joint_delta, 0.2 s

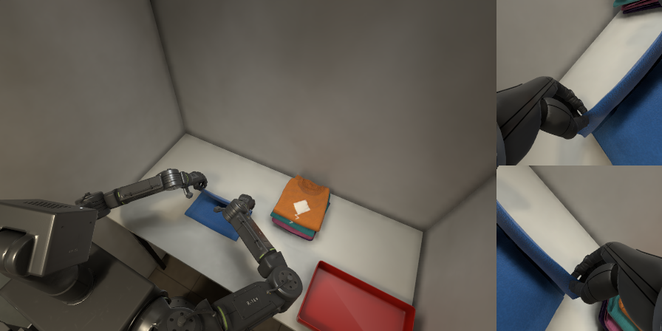R joints 55 32 -77 97 25 -63 61, 565 -71 87, 7 1 -100, 98 18 7, 1, tips 15 36 102, 18 51 105, 3 50 105, -11 44 102, -23 46 92. L joints 34 35 -48 100 24 -65 37, 565 144 88, 7 -1 -100, -98 19 -7, 1, tips 14 -37 102, 17 -51 105, 3 -49 105, -10 -45 102, -23 -46 92. Torso joints 781. Base. Camera 100 -367 1069, 54 31 -78, 49 -87 -1

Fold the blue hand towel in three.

R479519483546478485533499t500514494i499487495m500494497r500500500l500501500 L461519498546481492524499t501486493i500512496m500504498r500500500l500500500 T501
